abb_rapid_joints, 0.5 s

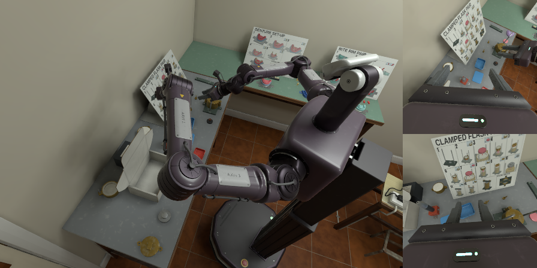R joints 81 50 -85 111 -48 -39 -60, 614 -121 251, 75 18 -64, 23 -97 0, 39. L joints 125 49 -111 101 -48 14 -70, 610 116 400, 50 -46 -74, -68 -74 1, 95. Torso joints 773. Base. Camera 100 613 1039, 35 -52 -78, -77 -63 8
T_ROB_R: MoveAbsJ [81.1,50.0,-85.0,110.6,-48.2,-38.8,-60.2], vmax, fine, tool0;
T_ROB_R: g_MoveTo 39.5;
T_ROB_L: MoveAbsJ [125.0,48.5,-111.5,101.0,-47.5,13.5,-70.2], vmax, fine, tool0;
T_ROB_L: g_MoveTo 94.7;
Set_torso [773.4];
Set_base [0.0,0.0,0.0];

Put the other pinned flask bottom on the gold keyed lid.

T_ROB_R: MoveAbsJ [81.1,50.1,-85.0,110.7,-48.1,-38.8,-60.2], vmax, fine, tool0;
T_ROB_L: MoveAbsJ [125.1,48.5,-111.4,101.1,-47.6,13.5,-70.1], vmax, fine, tool0;
Set_base [-1.2,134.0,-0.1];
